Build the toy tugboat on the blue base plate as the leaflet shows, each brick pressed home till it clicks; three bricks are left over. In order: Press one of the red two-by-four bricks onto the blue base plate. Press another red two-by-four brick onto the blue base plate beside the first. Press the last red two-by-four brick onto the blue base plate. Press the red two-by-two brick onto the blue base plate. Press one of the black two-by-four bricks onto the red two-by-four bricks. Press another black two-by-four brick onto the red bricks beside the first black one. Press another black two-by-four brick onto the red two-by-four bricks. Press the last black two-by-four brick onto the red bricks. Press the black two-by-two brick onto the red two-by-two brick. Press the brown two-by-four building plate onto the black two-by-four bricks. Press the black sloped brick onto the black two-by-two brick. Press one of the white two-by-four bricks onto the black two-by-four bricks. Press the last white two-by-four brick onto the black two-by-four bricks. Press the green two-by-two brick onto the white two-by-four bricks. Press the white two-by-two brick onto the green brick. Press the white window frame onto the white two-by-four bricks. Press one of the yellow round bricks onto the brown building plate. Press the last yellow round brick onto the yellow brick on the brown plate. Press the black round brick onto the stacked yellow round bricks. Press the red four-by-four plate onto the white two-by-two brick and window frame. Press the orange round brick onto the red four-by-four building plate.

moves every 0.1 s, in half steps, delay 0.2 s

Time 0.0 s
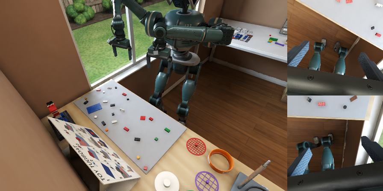C543 R459636491500600499412500548110e455552560 L516626434500600499412500547110e591580433

hold
B501500503
B505501511
B511502523
B517503535
B521504546
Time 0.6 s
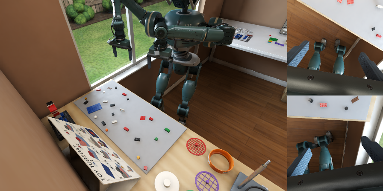C543 R460636487500600499411500546110e455552558 L518626432500600499411500545110e592580432

B525505556
B529506564
B531506569
B533507574
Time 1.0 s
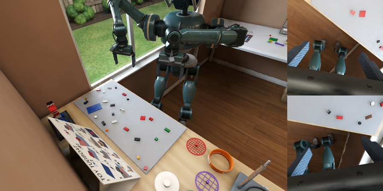C543 R466636463500600499405500532110e451552535 L532626416500600499405500532110e603580428

B535507578
B536508580
B535508578
B534508576
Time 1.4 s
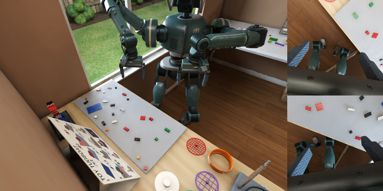C543 R482636427500600499401500510110e452552495 L557626396500600499400500510110e623580424

B533507573
B530506567
B527505560
B523504551
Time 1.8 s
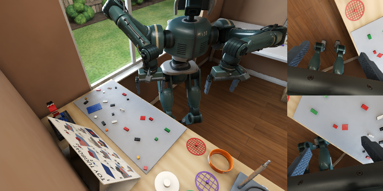C543 R506636396500600499401500488110e462552455 L586627383500600499401500488110e645580425

B518503540
B514502530
B508502518
hold
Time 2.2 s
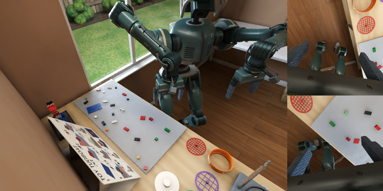C543 R525636380500600499403500474110e474552430 L605627378500600499404500474110e659580429

hold
hold
hold
hold
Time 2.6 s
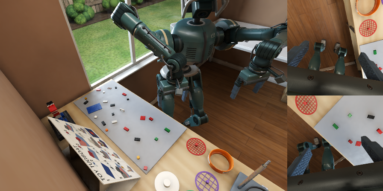C543 R528636378500600499404500472110e477552425 L608626378500600499404500472110e662580430

hold
hold
E497500
E480500
E454499
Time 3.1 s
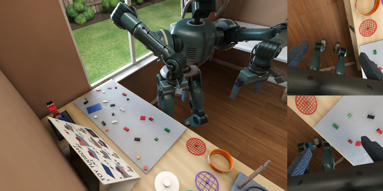C543 R528636378500600499404500472110e476552425 L608626378501600499404500472110e662580430

E433499
E433499
E454500
hold
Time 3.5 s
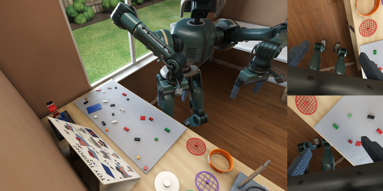C543 R528636378500600499404500472110e477552425 L608626378501600499404500472110e662580430

hold
hold
hold
hold
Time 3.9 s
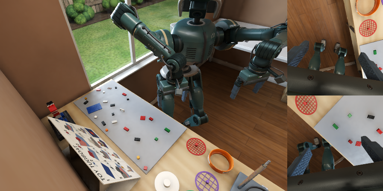C543 R528636378500600499404500472110e477552425 L608626378501600499404500472110e662580430

hold
R474522504500510500460e471524501
R446546507500522500460e449540506
R421564509500532500460e442544517
R408572509500538500460e447540524
R403576511500540500460e449538530
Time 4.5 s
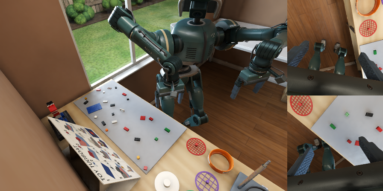C543 R522641379500600499402500479096e471556426 L608626378500600499404500472110e662580430

R399576512501540502464e455536530
R401576512501540502500e463532527
R401578512501540502500e471528522
R403580511500540500500e478526516
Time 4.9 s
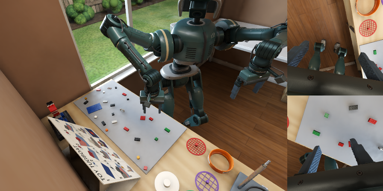C543 R499659381500600500401500512056e458567433 L608626378500600499404500472110e662580430

R403580511500540500500
R406584510501540502500
R413586510501538502500
R431578508501532502500
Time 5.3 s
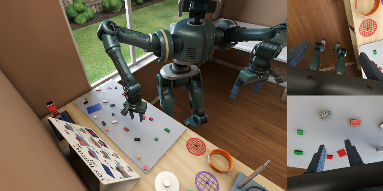C543 R481674383501600500407501537042e454571435 L608626378500600499404500472110e662580430

R454560507499524503500
R476532504499514503500
R492510501
R500500500500500500500
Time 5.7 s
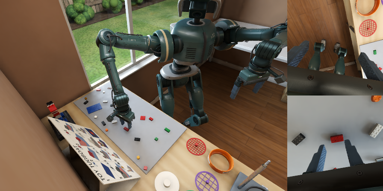C543 R466690385500600500419500558042e451581434 L608626378500600499404500472110e662580430

hold
hold
hold
R502520499
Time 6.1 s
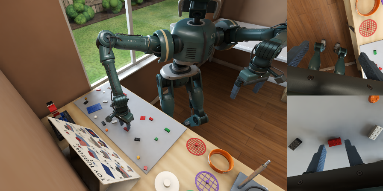C543 R465691385500600500420500559042e450582434 L608626378501600499404500472110e662580430

R503540501
R501536502
R500518500500500500460
R499506498500500500460
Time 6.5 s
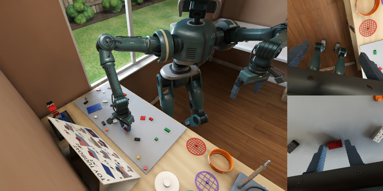C543 R466697385500600500420500559042e449585434 L608626378501600499404500472110e662580430

R500502500500500500464
hold
R500498500
R500482500e509474495
R497464503e513456500
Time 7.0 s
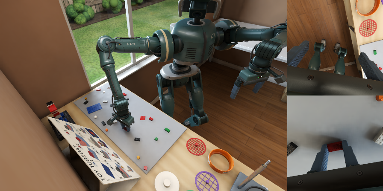C543 R466698385500600500420500559031e449588433 L608626378501600499404500472110e662580430

R476464523501506502500
R450474546499512503500
R423482567499518503500
R409486581499520504500
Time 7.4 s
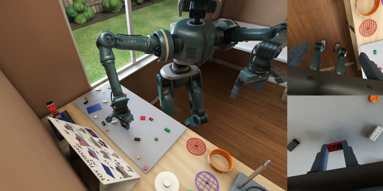C543 R464692387499600500421499561031e451580434 L608627378500600499404500472110e662580430

R402494587502522506500
R401498589502522506500
R401502589502522506500
R401506589502522506500
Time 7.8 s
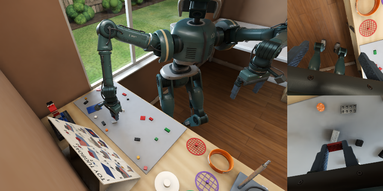C543 R446689403497600500430498571031e452571442 L608626378500600499404500472110e662580430

R403512589502522506500
R404516586502522506500
R423518572502518506500
R442518555502514506500
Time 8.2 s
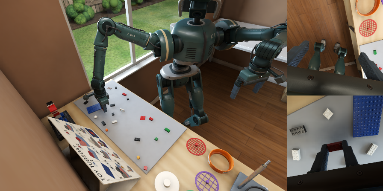C543 R424691422493600501443496582031e450571452 L608626378500600499404500472110e662580430

R470512529
hold
hold
R500500500
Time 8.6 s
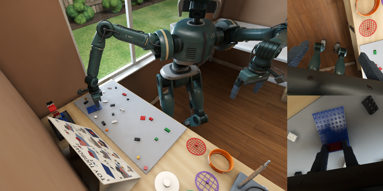C543 R412694433491600502452493587031e447575457 L608626378500600499404500472110e662580430

hold
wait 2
R502506499
R502512499498502501500
R500514500
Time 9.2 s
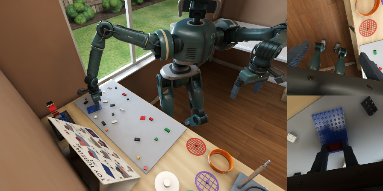C543 R412694434490599502452493587031e447576457 L608626378501600499404500472110e662580430

R500510500
R497506497
R494502496
R493502498
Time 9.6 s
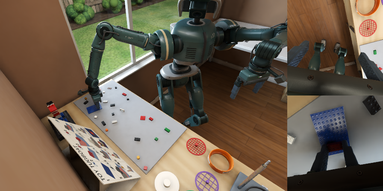C543 R412697433490599502452494588031e446577456 L608626378501600499404500472110e662580430

R494504502
R495504504499500496500
R497504505497500490500
R500504500496500487500
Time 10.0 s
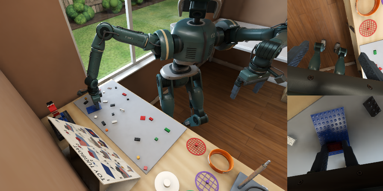C543 R411697433490600501452494588031e446578457 L608626378500600499404500472110e662580430

R502504499498500488510
R502504499500500494506
hold
R498500501500500500500
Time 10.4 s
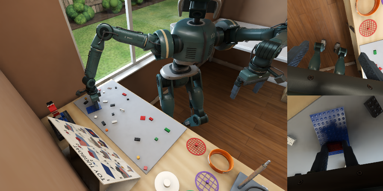C543 R411697434498600499452500588031e445580461 L608626378500600499404500472110e662580430

R500498500
R500488500
R500478500
R501480502
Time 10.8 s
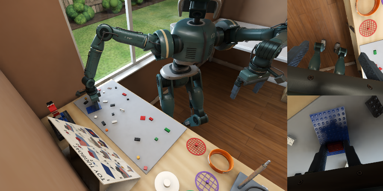C543 R411697433499600499452500588037e445581461 L608626378500600499404500472110e662580430

hold
R500498500499500498500
R499500498499500498479
hold
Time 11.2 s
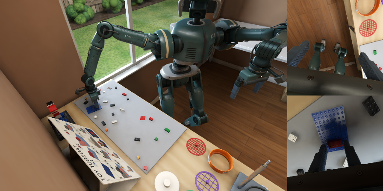C543 R411694434499600499452500588037e445578463 L608626378501600499404500472110e662580430

hold
R500500500
R500502500
R501508502
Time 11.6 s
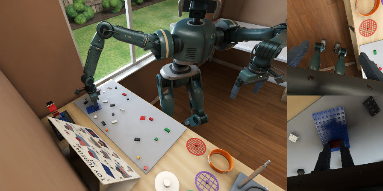C543 R411694433500600499452501588016e445579463 L608626378501600499404500472110e662580430

R503518501
R506530500502500499500
R509540501501500497500
R511542501
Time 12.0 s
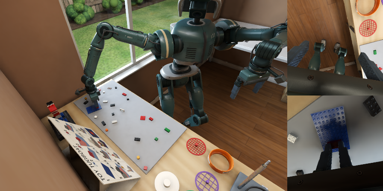C543 R411695434500600499452501588016e445579463 L608626378500600499404500472110e662580430

R511542501503500495500
hold
hold
R504522501501500497500
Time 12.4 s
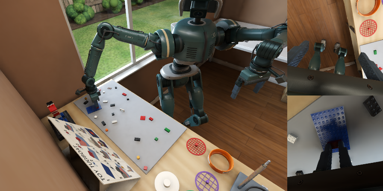C543 R411695434499600499452501588016e445580462 L609627378500600499404500472110e662580430

R502502499500500500500
R500494500
R505486503501500497500e504488499
R526478517501494497500e511470507
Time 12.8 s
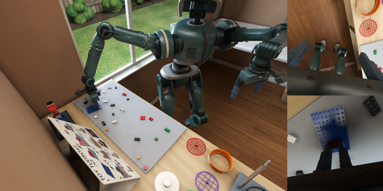C543 R411695434499600499452501588016e445579463 L608627378501600499404500472110e662580430

R551478534500486500526
R573480550500480500500
R591484560500476500500
R600492566500474500500
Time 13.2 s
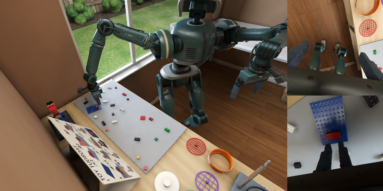C543 R416692437500600499448500585020e447574464 L608626378501600499404500472110e662580430

R602498566501474497500
R600506566501474497500
R597512563502474499500
R580518552500480500500
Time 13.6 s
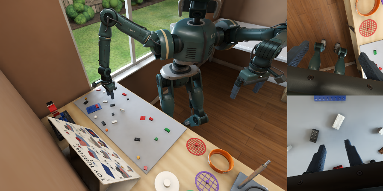C543 R439690452500600500431500572042e454562466 L608626378501600499404500472110e662580430

R559520538499486498500e492522431
R530514522499492498500e493518465
Re498506488
R502500499e499500498
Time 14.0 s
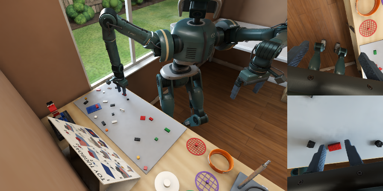C543 R454693462500600500422500563042e454563453 L608627378501600499404500472110e662580430

Re501500502
hold
hold
hold
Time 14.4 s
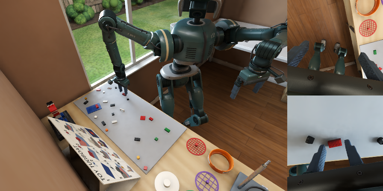C543 R455693463500600500422501562042e454564451 L608626378501600499404500472110e662580430

hold
R499516498e491518486
R499530496501498502500e484534476
R499528496e487530479
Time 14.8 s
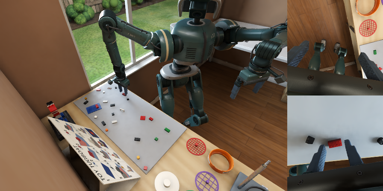C543 R455694463500600499422501562042e454564452 L608626378500600499404500472110e662580430

R498514501e494516487
R500504500e498506494
Re499502498
hold
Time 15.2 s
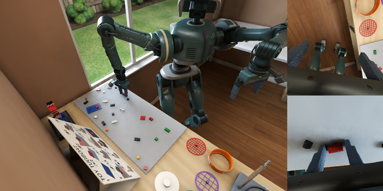C543 R455698462500600500421500561042e451570448 L608626378501600499404500472110e662580430

R500500500500500500460
R500500500500500500460
R500500500500500500463
hold
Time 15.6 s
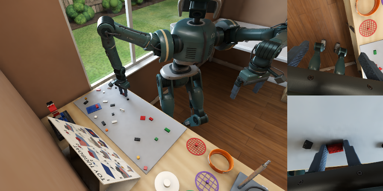C543 R455698462500600500421500561032e451570447 L608626378501600499404500472110e662580430

R500498500
R500482500
R497464499502502499500
R479464486502506499500
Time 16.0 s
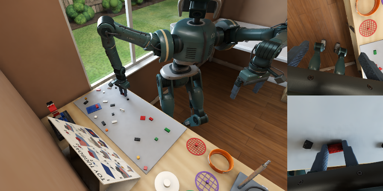C543 R455698462500600500421500561031e451570447 L608626378501600499404500472110e662580430

R455474471502512499500
R431484455504516499500
R415486448504520501500
R410490443504520501500
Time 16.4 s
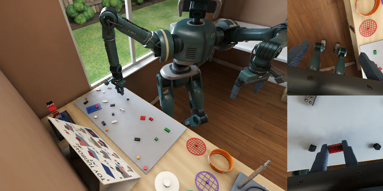C543 R446691456500600502426499567031e454561460 L608626378500600499404500472110e662580430

R409496441504520501500
R411502441504520501500e477538489
R412504443504522501500e475544475
R412510443504522501500
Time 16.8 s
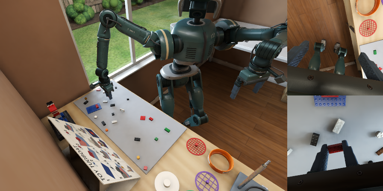C543 R429689446501600505436497577031e452565466 L608626378500600499404500472110e662580430

R415514446504520501500
R428518454504516501500
R446516465503512501500
R471510482
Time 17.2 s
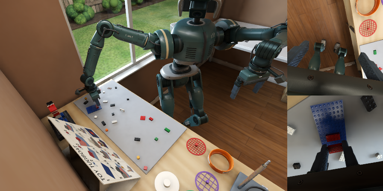C543 R411691434502600508448494585031e446576460 L608626378501600499404500472110e662580430

R490504495500502500500
hold
hold
hold
